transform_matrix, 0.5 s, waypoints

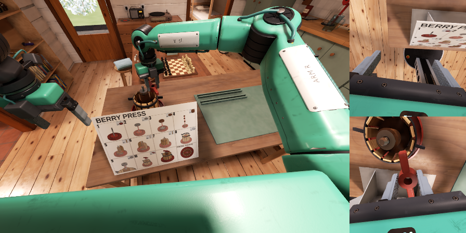R 607 67 252, -1 0 -100, 42 -91 -1, 37. L 350 299 336, 0 0 -100, 1 -100 0, 110. Base. Camera 130 -3 616, 61 -5 -79, -8 -100 0
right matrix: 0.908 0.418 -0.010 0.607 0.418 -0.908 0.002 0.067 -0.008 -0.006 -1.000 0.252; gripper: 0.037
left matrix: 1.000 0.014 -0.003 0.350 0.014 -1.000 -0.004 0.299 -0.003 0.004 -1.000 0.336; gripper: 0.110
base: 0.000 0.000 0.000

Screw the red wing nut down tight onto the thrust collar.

right matrix: 0.898 0.440 -0.005 0.609 0.440 -0.898 0.004 0.151 -0.002 -0.006 -1.000 0.261; gripper: 0.027
left matrix: 1.000 0.014 -0.003 0.349 0.014 -1.000 -0.005 0.299 -0.003 0.005 -1.000 0.336
